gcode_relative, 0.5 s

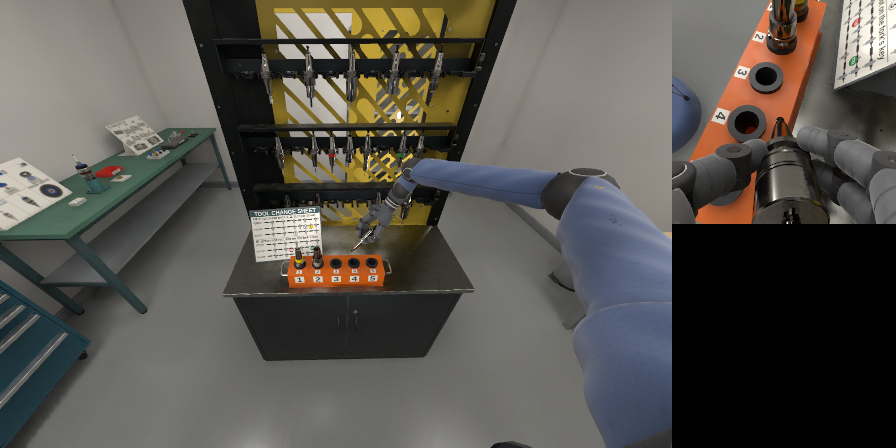R 864 -232 184, -8 56 -83, 99 14 1, 25, tips 0 -24 175, 15 20 176, -15 29 178. Base. Camera 146 -19 846, 78 -10 -62, -13 -99 0

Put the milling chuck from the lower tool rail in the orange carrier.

G91 G1 X-28.6 Y83.5 Z28.6 A-17.5 B-4.5 C3.6 S10.4
